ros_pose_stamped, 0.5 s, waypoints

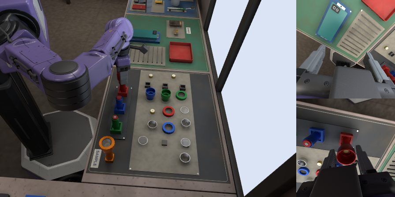R 375 -235 106, 0 0 -100, 5 100 0, 49. L 581 82 230, 0 0 -100, 0 -100 0, 94. Base. Camera 224 -873 722, 26 60 -75, 94 -35 4
right_pose: {position: {x: 0.3751, y: -0.2348, z: 0.1059}, orientation: {x: 0.023, y: 1.000, z: 0.000, w: 0.000}}
right_gripper: {position: 0.0487}
left_pose: {position: {x: 0.5812, y: 0.0822, z: 0.2301}, orientation: {x: -1.000, y: 0.000, z: 0.000, w: 0.000}}
left_gripper: {position: 0.0940}
base: {forward: 0.0000, left: 0.0000, turn_left: 0.000}

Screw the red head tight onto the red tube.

right_pose: {position: {x: 0.3755, y: -0.2348, z: 0.1057}, orientation: {x: 0.079, y: 0.997, z: 0.000, w: 0.000}}
right_gripper: {position: 0.0366}
